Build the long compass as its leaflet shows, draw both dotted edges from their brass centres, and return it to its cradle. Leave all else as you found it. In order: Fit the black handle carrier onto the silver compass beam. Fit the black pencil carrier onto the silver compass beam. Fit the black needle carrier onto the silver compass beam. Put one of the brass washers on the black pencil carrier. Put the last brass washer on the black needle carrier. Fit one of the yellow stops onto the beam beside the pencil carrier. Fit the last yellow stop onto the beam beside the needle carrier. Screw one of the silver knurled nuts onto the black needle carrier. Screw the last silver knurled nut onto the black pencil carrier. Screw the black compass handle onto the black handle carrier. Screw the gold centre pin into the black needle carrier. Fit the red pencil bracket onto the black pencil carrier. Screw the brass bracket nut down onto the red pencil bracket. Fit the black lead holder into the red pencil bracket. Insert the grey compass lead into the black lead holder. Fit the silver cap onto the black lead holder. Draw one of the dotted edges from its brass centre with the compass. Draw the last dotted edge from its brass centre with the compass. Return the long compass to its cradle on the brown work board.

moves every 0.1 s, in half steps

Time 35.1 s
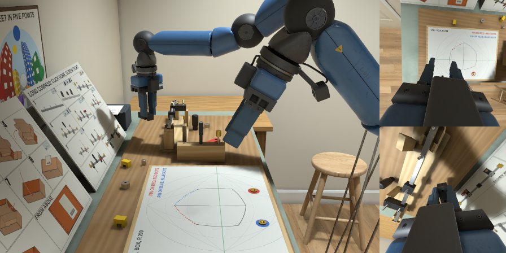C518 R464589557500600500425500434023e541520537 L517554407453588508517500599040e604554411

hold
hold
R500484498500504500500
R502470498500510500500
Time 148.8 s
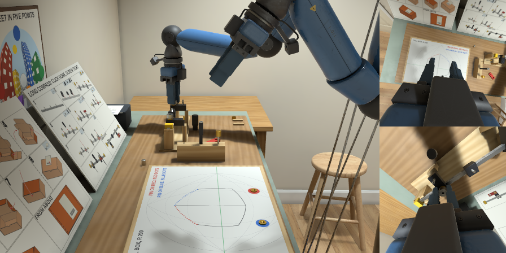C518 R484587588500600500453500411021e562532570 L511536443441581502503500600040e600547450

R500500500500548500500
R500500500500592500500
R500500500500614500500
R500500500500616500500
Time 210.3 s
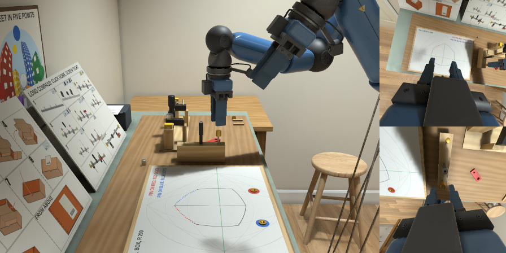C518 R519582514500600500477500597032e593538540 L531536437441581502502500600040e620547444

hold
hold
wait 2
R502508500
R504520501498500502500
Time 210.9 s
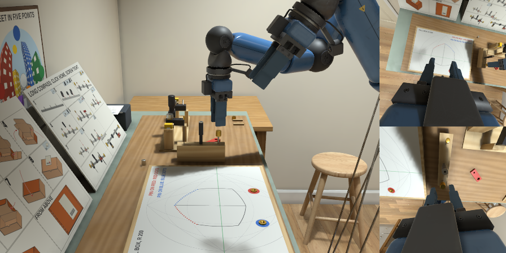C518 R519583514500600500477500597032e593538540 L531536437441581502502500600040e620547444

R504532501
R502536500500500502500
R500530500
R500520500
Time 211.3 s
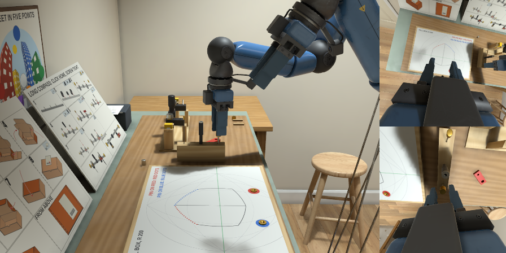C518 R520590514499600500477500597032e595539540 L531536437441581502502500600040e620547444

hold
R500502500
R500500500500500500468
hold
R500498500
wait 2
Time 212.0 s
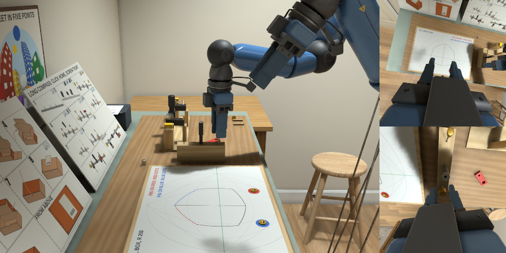C518 R520592514499600500477500597032e595539540 L531536437441581502502500600040e620547444

hold
hold
hold
hold
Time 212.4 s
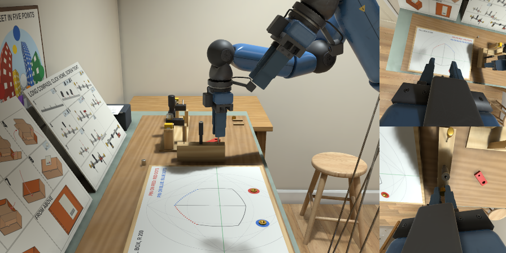C518 R520592514499600500477500597014e595539540 L531536437441581502502500600040e620547444

hold
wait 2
R500484500
R500466500
R500440500
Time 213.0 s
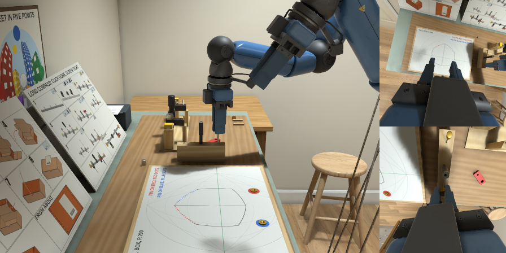C518 R519588514499600500477500597014e595539540 L531536437441581502502500600040e620547444

R500420502500496500500
R495428507500480500500
R486450516500462498500
R476472527502442498500
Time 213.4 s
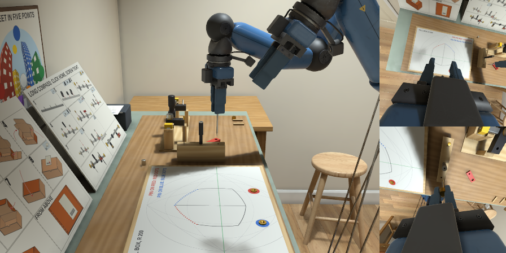C518 R518573516499600499462500593014e591537540 L531536437441581502502500600040e620547444

R469484534502424500500
R468488538500414500500
R468486538500412500500
R468486538502412500500
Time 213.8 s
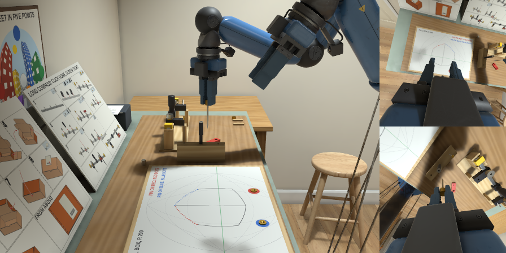C518 R511570524500600499416500553014e586535542 L531536437441581502502500600040e620547444

R469486536502412500500
R469486536500412500500
R466486538500412500500
R466486538500412500500
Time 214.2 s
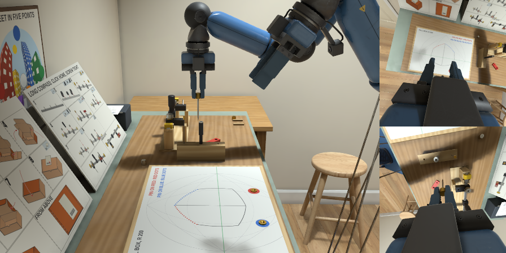C518 R504567532500600500401500490014e579531544 L531536437441581502502500600040e620547444

R466486538500412500500
R468486538500412500500
R471486536502412500500
R471486536502416502500
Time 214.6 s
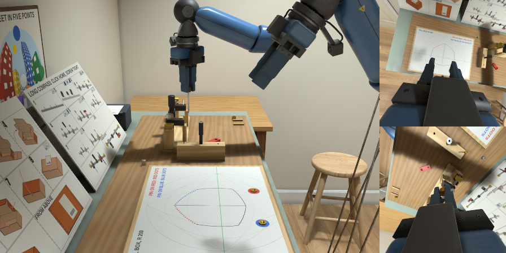C518 R497564540501600500429501430014e573527547 L531536437441581502502500600040e620547444

R471490532500422500500
R476504525500440500500
R484518516500458500500
R495524509500478500500
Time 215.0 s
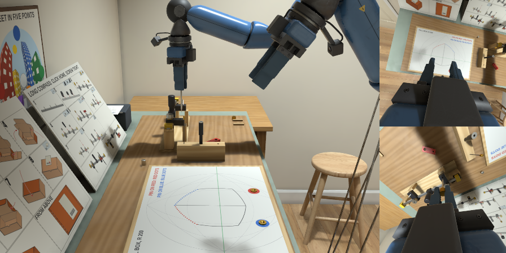C518 R491565546501600501468501405014e569524550 L531536437441581502502500600040e620547444

R499520504500492502500
R500512500
R500506500
hold
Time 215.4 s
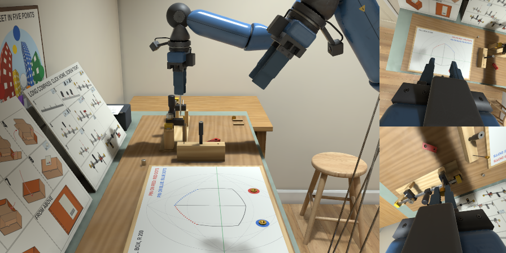C518 R491569546500600500471500404014e570524550 L531536437441581502502500600040e620547444

hold
hold
hold
hold
R500510500
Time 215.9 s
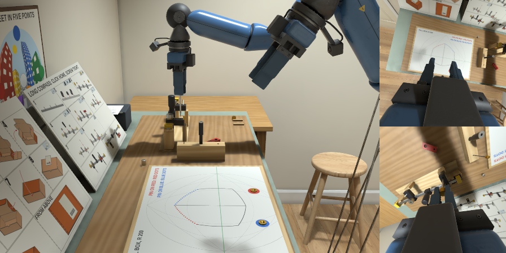C518 R491569546500600500471500404014e570524550 L531536437441581502502500600040e620547444

R500524500498500498500
R500546500
R500562500
R500566500
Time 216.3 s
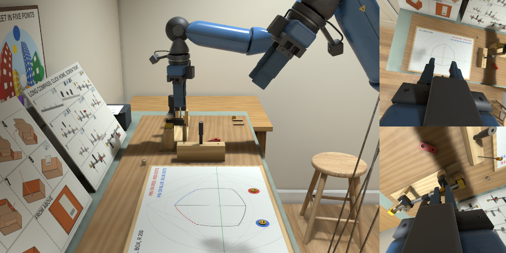C518 R491580546501600500471500404014e570524550 L531536437441581502502500600040e620547444

R500558500
R500542500
R502526500
R502510500
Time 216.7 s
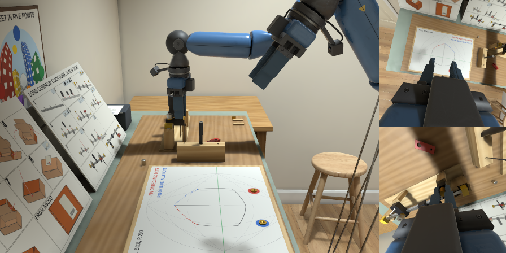C518 R491588546501600500471500404014e570524550 L531536437441581502502500600040e620547444

R502504500
R500504500500500500500
hold
R500504500500508500500
R500504500500548500500
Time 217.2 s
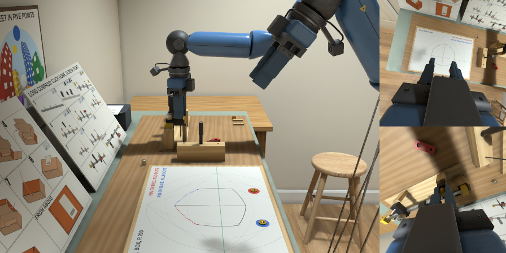C518 R491588547501600500469500405014e570524550 L531536437441581502502500600040e620547444

R502504500500592500500
R502504500500612500500
R502504500500616500500
R502504500500616500500
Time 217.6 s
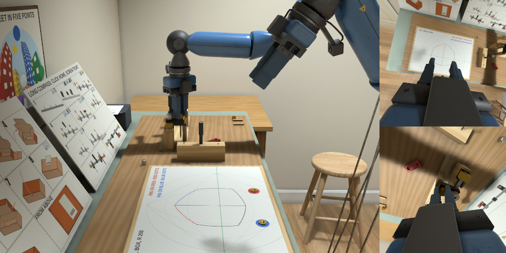C518 R491588547500600499412500453014e570525550 L531536437441581502502500600040e620547444

R500504500500616500500
R500504498500616500500
R500504498500616500500
R500504498500616500500
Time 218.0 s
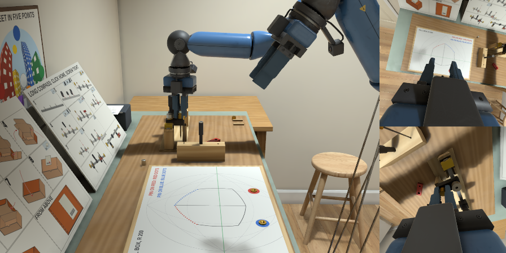C518 R491588547500600499408500538014e571525550 L531536437441580502502500600040e620547444

R500502498500616500500
R500502498500616500500
R500502498500616500500
R500502498500616502500
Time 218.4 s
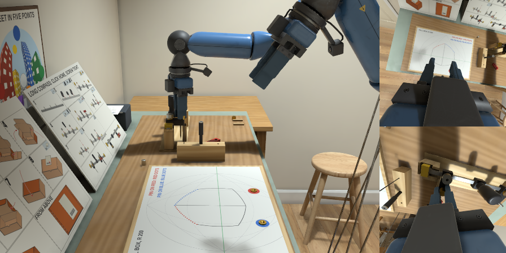C518 R491588546500600500470500595014e571525550 L531536437441581502502500600040e620547444

R500502500500616500500
R500502500500616500500
R500502500500616500500
R500502498500616500500
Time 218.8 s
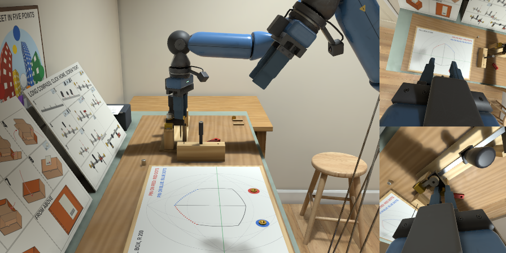C518 R491588546500600500554500584014e571525550 L531536437441581502502500600040e620547444

R500502500500616500500
R500502500500616502500
R500502500500616500500
R500502500500616500500
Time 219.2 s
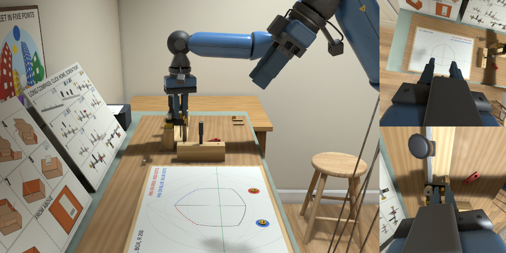C518 R491588546500600500599500513014e571525550 L531536437441581502502500600040e620547444

R500502500500616500500
R500502500500616500500
R500502500500616500500
R500502500500616500500
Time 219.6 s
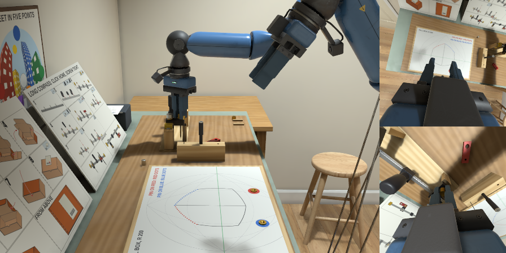C518 R491588546501600500573500432014e570524550 L531536437441581502502500600040e620547444

R500500500500608500500
R500500500500568500500
R500500500500524500500
hold
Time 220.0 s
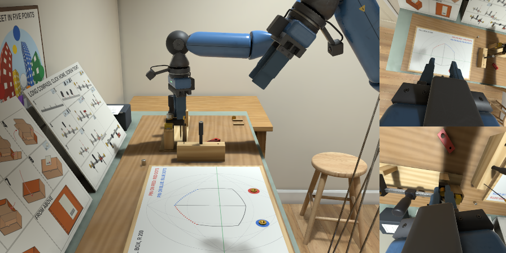C518 R491588546501600500530500405014e570524550 L531536437441581502502500600040e620547444

hold
R500500500500500500510
R500500500500500500507
hold
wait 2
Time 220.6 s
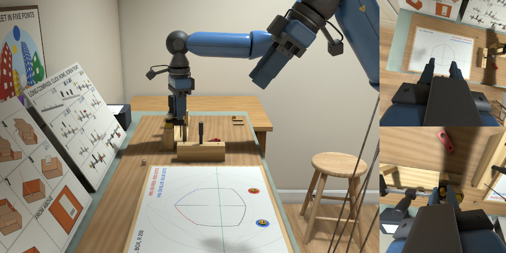C518 R491588546501600500530500405021e570524550 L531536437441581502502500600040e620547444

hold
R502496500
R502480500
R502466500500492502500
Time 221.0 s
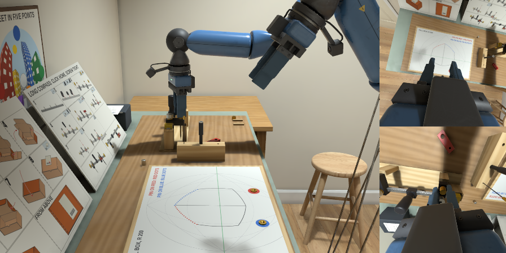C518 R491585546501600500531500405021e570525550 L531536437441581502502500600040e620547444

R502474500500452502500
R500492500500408500500
R500500500500386498500
R500500500500384500500
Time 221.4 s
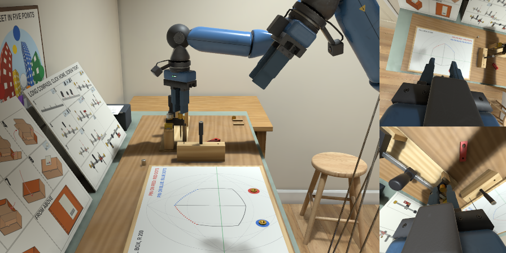C518 R491583546500600500584500446021e571525550 L531536437441581502502500600040e620547444

R500498500500384500500
R500498500500384500500
R500500500500384500500
R500500500500384500500
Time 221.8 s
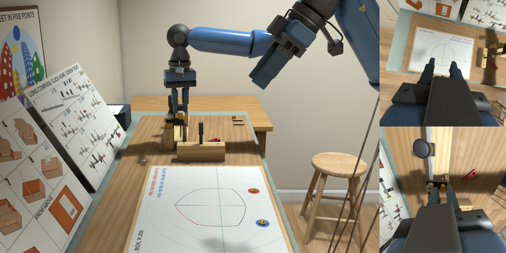C518 R491583546500600500595500531021e571525550 L531536437441581502502500600040e620547444

R500500500500382500500
R500500500500382500500
R500500500500384500500
R500498500500384500500
